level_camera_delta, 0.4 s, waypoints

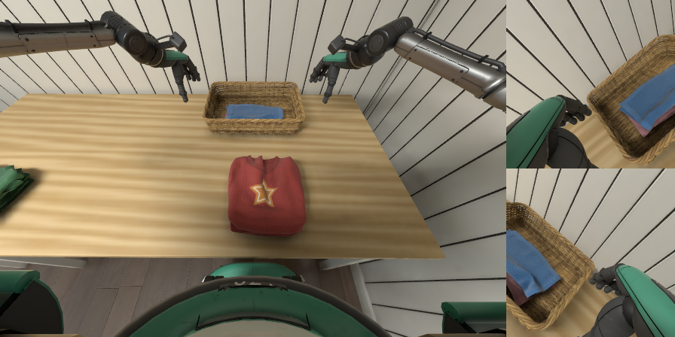R 222 309 544, -12 99 10, -21 -12 97, 90, tips 15 -6 125, 21 99 125, 4 99 126, -13 99 122, -27 97 106. L -206 304 541, 11 99 10, -18 12 -98, 90, tips 15 6 124, 21 -99 126, 4 -99 126, -13 -100 122, -28 -99 105. Base. Head 0 49. Camera 499, 0 82 57, 100 0 0

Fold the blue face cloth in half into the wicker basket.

R540494488499499499506t500495499i500505499m500505499r500505500l500505497 L463495486499500501506t501505499i500495499m500494499r500496500l500496498 B500500500 E500500
